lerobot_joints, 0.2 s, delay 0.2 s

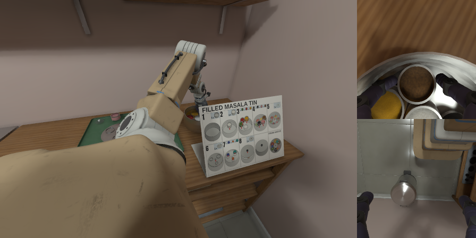R joints 116 34 -90 138 -84 24 105, 274 -212 125, 0 0 -100, 0 100 0, 126, tips 0 -74 146, 0 74 147. L joints -49 137 -39 73 21 20 -105, 398 708 47, 36 18 -91, 45 -89 0, 57, tips 0 37 146, 0 -37 147. Torso joints 474. Base. Head 75 35. Camera 47 87 500, 21 78 -58, 96 -27 0
{"right_j1.pos": 116.3, "right_j2.pos": 34.1, "right_j3.pos": -90.3, "right_j4.pos": 137.7, "right_j5.pos": -83.6, "right_j6.pos": 23.7, "right_j7.pos": 104.9, "right_grip.pos": 100, "right_thumb_x.pos": 0.0, "right_thumb_y.pos": -74.4, "right_thumb_z.pos": 146.1, "right_index_x.pos": 0.0, "right_index_y.pos": 73.6, "right_index_z.pos": 146.7, "left_j1.pos": -49.4, "left_j2.pos": 136.5, "left_j3.pos": -39.4, "left_j4.pos": 73.4, "left_j5.pos": 21.0, "left_j6.pos": 20.4, "left_j7.pos": -105.3, "left_grip.pos": 45, "left_thumb_x.pos": 0.0, "left_thumb_y.pos": 37.0, "left_thumb_z.pos": 146.1, "left_index_x.pos": 0.0, "left_index_y.pos": -36.8, "left_index_z.pos": 146.8, "t1.pos": 474.4, "forward.pos": 0.0, "left.pos": 0.0, "turn_left.pos": 0.0, "pan.pos": 74.6, "tilt.pos": 35.4}

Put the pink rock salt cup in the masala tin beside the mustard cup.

{"right_j1.pos": 116.1, "right_j2.pos": 34.1, "right_j3.pos": -90.4, "right_j4.pos": 137.8, "right_j5.pos": -83.5, "right_j6.pos": 23.4, "right_j7.pos": 105.0, "right_grip.pos": 100, "right_thumb_x.pos": 0.0, "right_thumb_y.pos": -74.4, "right_thumb_z.pos": 146.1, "right_index_x.pos": 0.0, "right_index_y.pos": 73.6, "right_index_z.pos": 146.8, "left_j1.pos": -34.9, "left_j2.pos": 139.1, "left_j3.pos": -45.8, "left_j4.pos": 77.5, "left_j5.pos": 16.8, "left_j6.pos": 27.3, "left_j7.pos": -108.4, "left_grip.pos": 56, "left_thumb_x.pos": 0.0, "left_thumb_y.pos": 44.0, "left_thumb_z.pos": 146.1, "left_index_x.pos": 0.0, "left_index_y.pos": -43.9, "left_index_z.pos": 146.8, "t1.pos": 475.7, "forward.pos": 0.0, "left.pos": 0.0, "turn_left.pos": 0.0, "pan.pos": 74.4, "tilt.pos": 35.5}
